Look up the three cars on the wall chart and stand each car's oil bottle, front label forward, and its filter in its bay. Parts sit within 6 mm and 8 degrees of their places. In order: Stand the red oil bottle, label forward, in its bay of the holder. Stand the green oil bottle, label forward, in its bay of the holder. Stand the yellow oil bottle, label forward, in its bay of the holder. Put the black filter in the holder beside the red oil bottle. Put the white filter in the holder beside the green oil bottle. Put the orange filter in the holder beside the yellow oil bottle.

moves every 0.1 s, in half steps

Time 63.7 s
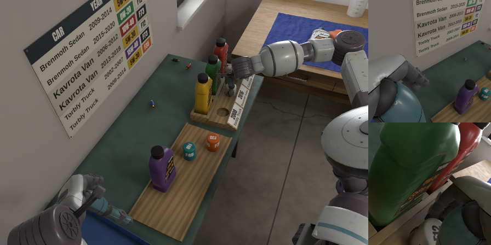C548 R547761545499600502498498600048t522522653i530590654m506590654e663694525 L449662340543586529566492425119t521514652i530370654m506370654e497697250

hold
hold
Rt502525495i500484497m500491498
R500500500t501509499i500494499m500497499
R500498500t500499500i499500500m501500500
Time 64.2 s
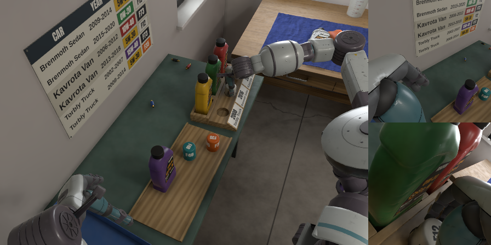C548 R547761545500600502498498600049t522521653i530590655m505591654e663694525 L449662340543586529566492425119t521514652i530370654m506370654e497697250

Ri499500500m500501500
R500496500i500501500
R500490500t500500499i500501500m500501500
R501478498t500498500i500503500m500503500
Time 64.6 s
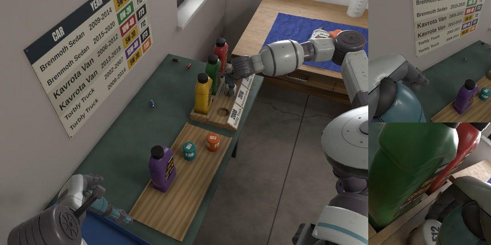C548 R547760545499600502498498600053t522519653i530592655m506592654e664693525 L449662340543586529566492425119t521514652i530370654m506370654e497697250

R502464494500498500500t500495500i500508500m500508500
R506446477500494500500t500492501i500510500m500510500
R510434458500490500500t500491500i500511500m500511500
R508436432500484500500t500491500i500510500m500510500e516476494
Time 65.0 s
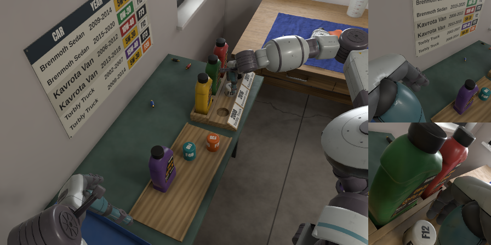C548 R549748539499600502492498600073t522511653i530604655m505604654e666691524 L449662340543586529566492425119t521514652i530370654m506370654e497697250

R502446413500482500500i500507500e506472495
R491460401498480499500
R479470397498480499500t500499500
R469482398498478499500
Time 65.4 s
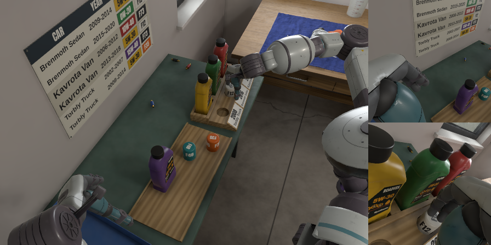C548 R546740518499600502478497597083t521506653i530609655m505609654e665686524 L449662340543586529566492425119t521514652i530370654m506370654e497697250

R463484396498478499500e448476498
R460486396498478499500e443474497
R457486397498478499500e439474496
R456490399498478499500e433478495
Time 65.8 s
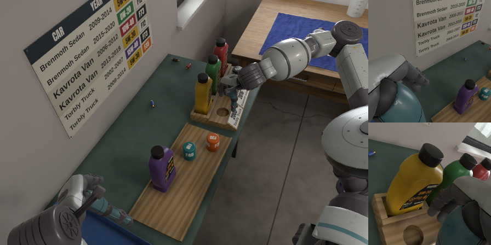C548 R538737496499600502462498592083t521506653i530609655m505609654e654681523 L449662340543586529566492425119t521514652i530370654m506370654e497697250

R455496400498478499500e430478492
R451504402497478500500e425482489
R450512404497480500500e420488488
R451526412498480499500e422492487
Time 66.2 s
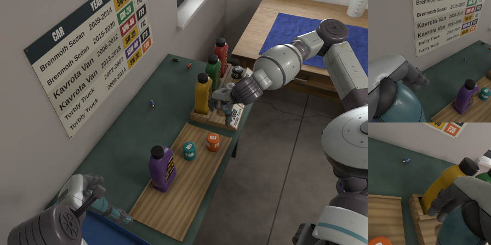C548 R529738477499600501450498586083t521506653i530609655m505609654e637677521 L449662340543586528566492425119t521514652i530370654m506370654e497697250

R453536421498482499500
R462544439499486502500
R473544459499490502500
R486536478499492502500
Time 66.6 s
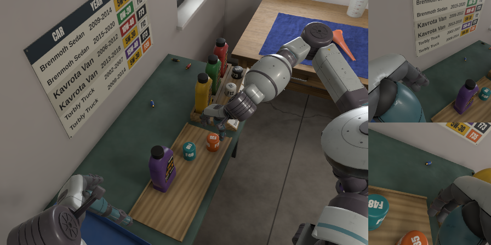C548 R520747463500600501440499580083t521506653i530609655m505609654e623679518 L449662340543586529566492425119t521514652i530370654m506370654e497697250

R494524491
R500512497
hold
hold
R500512503498500499500t500503500i500499500m500498500
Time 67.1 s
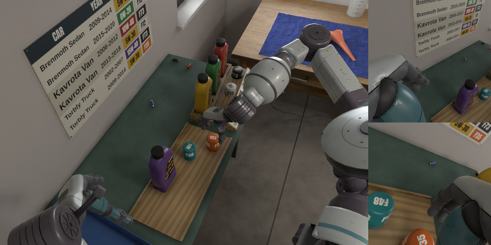C548 R520750462499600501439499579083t521506653i530609655m505609654e622681518 L449662340543586529566492425119t521514652i530370654m506370654e497697250

R500524503t500506500i500496500m500495500
R502536501t500506500
R500542500t500505500i500496500m500495500
R500542500t500505500i500496500m500495500e493512500
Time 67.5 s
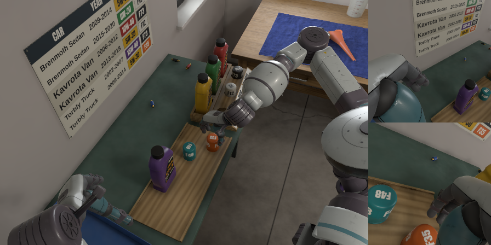C548 R520757463500600500439499579072t522512653i530605655m506604655e621684519 L449662340543586529566492425119t521514652i530370654m506370654e497697250

R500534500t500505500i500496500m500495500e494512501 Le500498500
R500522500i500496500m500495500e496508499
R500514500500500500500t500504500i500495500m500495500e496506499 Le502496497
Rt500504500i500495500m500495500e499508502
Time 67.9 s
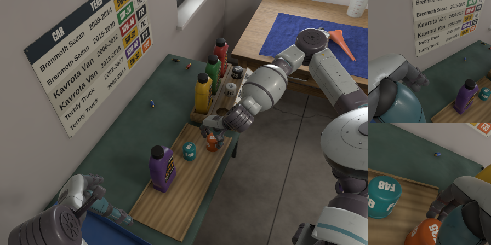C548 R520763463500600500439500579062t522517653i530600655m506598655e620687519 L449662340543586528566492425119t521514652i530370654m506370654e496698250

R498500499t500504500i500495500m500495500
Rt500504500i500495500m500495500
Rt500503500i500495500m500495500
R499500502t500499500i500494500m500501500
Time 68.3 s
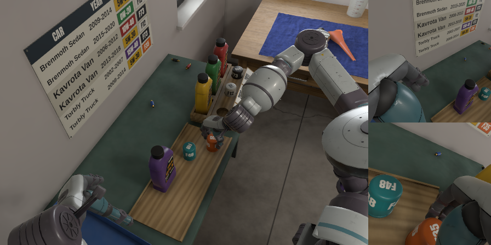C548 R520763463500600500439500579053t522520653i530595655m506593655e620687519 L449662340543586529566492425119t521514652i530370654m506370654e497697249

Ri500494500m500501500
Rt500506499i500497499m500497499
Rt501520497i500490498m500492498
Rt502532494i500483496m501489497
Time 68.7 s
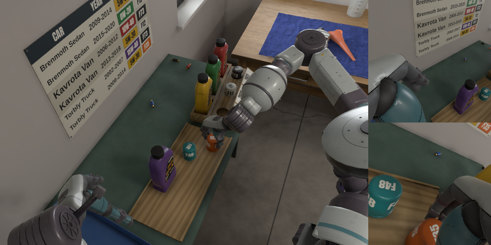C548 R520763463500600500439500579050t522521653i530591655m505591654e620687519 L449662340543586529566492425119t521514652i530370654m506370654e497697249

Rt502534492i500480495m501489497
Ri499478495m501488497
R500498500t503533492m500487497
R500496500
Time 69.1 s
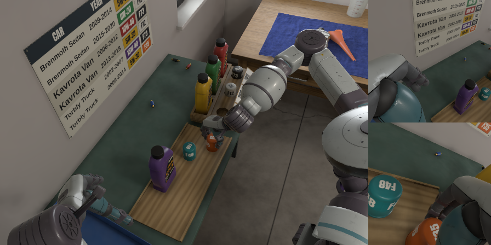C548 R520763463500600500439500579048t522523653i530591655m506591654e620687519 L449662340543586529566492425119t521514652i530370654m506370654e497697249

R500484503500502500500
R504468508500506500500
R513450524500514500500
R522442542500520500500
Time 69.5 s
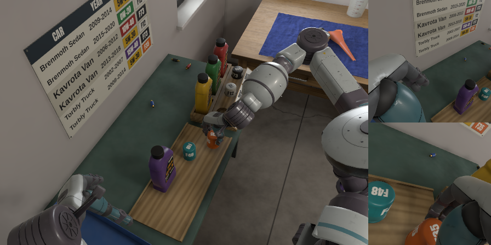C548 R521757465500600500443500582048t522522653i530591655m505590655e622684519 L449662340543586529566492425119t521514652i530370654m506370654e497697249

R532442566500528500500e548470504
R539450581501534498500
R541460587501538498500
R539468591500540500500
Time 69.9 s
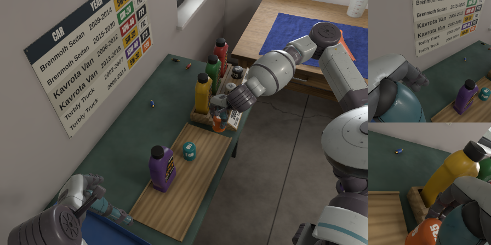C548 R528746481499600500464500593048t522522653i530591655m505590654e633680521 L449662340543586529566492425119t521514652i530370654m506370654e497697250

R538478592500540500500
R534488595501538498500e538500505
R521504593501536498500e520502502
R506518585501534498500
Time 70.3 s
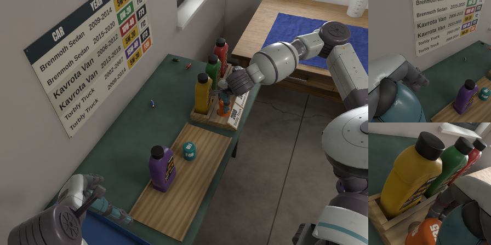C548 R535743501499600500491500600048t522522653i530591655m505590654e642681523 L449662340543586529566492425119t521514652i530370654m506370654e497697250

R500532566501526498500
R497540547501518498500
R497534525503512500500
R499524509
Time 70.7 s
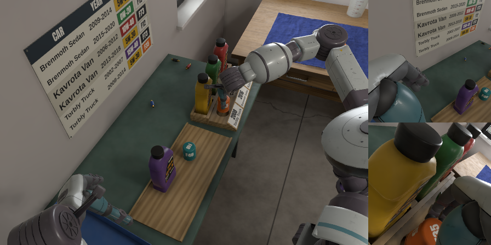C548 R535750511500600499506501600048t522522653i530591655m505590655e641685523 L449662340543586529566492425119t521514652i530370654m506370654e497697249

R500512500502502501500
hold
hold
hold
R500504500501500498500
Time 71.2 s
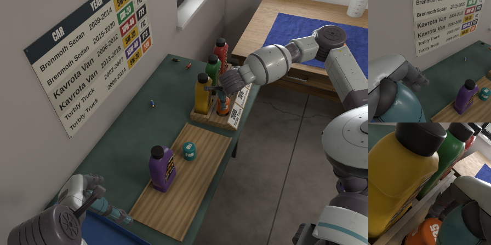C548 R535752512499600500508500600048t522522653i530591655m505590655e641686523 L449662340543586529566492425119t521514652i530370654m506370654e497697249

R500510500
R500514500500500497500
R500516500500500497500
R500518500
